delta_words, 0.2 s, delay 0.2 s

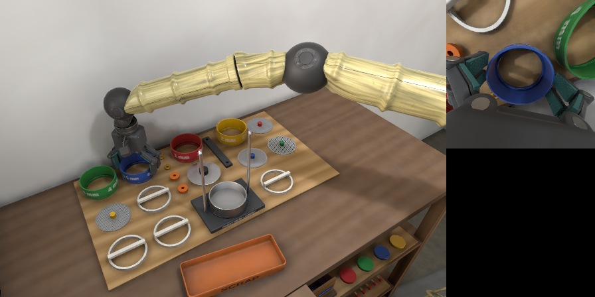R -284 712 745, 0 100 0, -97 0 24, 112. Base. Camera 748, -2 65 76, 100 3 0

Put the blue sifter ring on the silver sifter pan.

R up 2 tipaway 0 close 20 B500500500
